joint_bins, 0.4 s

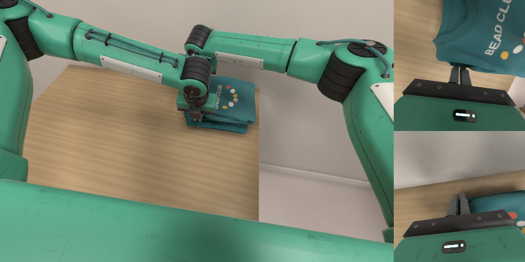R joints 89 3 -99 71 -112 73 -106, 716 82 75, 41 0 -91, -1 -100 0, 6. L joints 98 28 -108 117 77 -74 91, 509 68 71, 21 0 -98, -1 -100 0, 5. Torso joints 554. Base. Camera 127 12 554, 56 9 -82, 15 -99 0

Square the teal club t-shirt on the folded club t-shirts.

130 128 129 128 129 130 127 30 128 129 128 134 127 127 133 30 128 128 128 128
